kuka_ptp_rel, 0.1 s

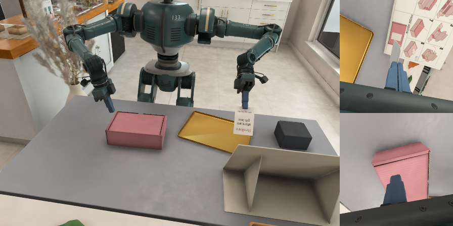R joints 84 35 -91 78 -83 76 -51, 543 -146 151, -1 24 -97, -100 -4 0, 0. L joints 52 88 -62 120 -134 44 -37, 498 407 211, 75 3 -66, 66 3 75, 0. Torso joints 410. Base. Camera 1355 222 720, -82 -12 -56, -16 99 3

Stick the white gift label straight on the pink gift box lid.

R: GRIP(0.1)
L: PTP_REL {A1 0.27, A2 -4.18, A3 0.50, A4 0.29, A5 -2.95, A6 3.60, A7 2.33}
